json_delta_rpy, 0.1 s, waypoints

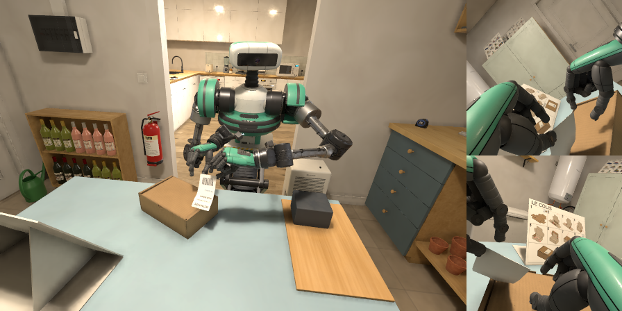R 472 -163 951, 63 -8 -77, 57 -63 53, 18, tips 15 24 124, 15 70 126, 6 44 74, -10 40 66, -22 39 59. L 522 -88 993, 3 -64 -76, -4 76 -64, 5, tips 15 -33 124, 15 -61 125, 7 -43 74, -10 -40 66, -22 -39 60. Base. Camera 1120 15 1341, -90 -7 -43, -10 99 4

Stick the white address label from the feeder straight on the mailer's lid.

{"right": {"position": {"x": -2.0, "y": 3.0, "z": -2.7}, "rotation": {"roll": 0.3, "pitch": 0.4, "yaw": -0.9}, "thumb": {"thumb_x": 0.1, "thumb_y": 0.4, "thumb_z": -0.3}, "index": {"index_x": -0.1, "index_y": 0.0, "index_z": 0.0}, "middle": {"middle_x": -0.1, "middle_y": 0.4, "middle_z": -1.1}, "ring": {"ring_x": -0.3, "ring_y": 0.1, "ring_z": -0.4}, "little": {"little_x": 0.2, "little_y": 0.0, "little_z": -0.2}}, "left": {"position": {"x": -0.1, "y": -0.3, "z": -0.3}, "grip": 0.06, "thumb": {"thumb_x": 0.0, "thumb_y": 1.0, "thumb_z": 0.0}, "index": {"index_x": -0.1, "index_y": 0.1, "index_z": 0.0}, "middle": {"middle_x": 0.0, "middle_y": 0.0, "middle_z": 0.1}, "ring": {"ring_x": -0.1, "ring_y": 0.0, "ring_z": 0.1}, "little": {"little_x": 0.3, "little_y": 0.0, "little_z": 0.0}}, "base": {"forward": 0.0, "left": 0.5, "turn_left": 0.0}}
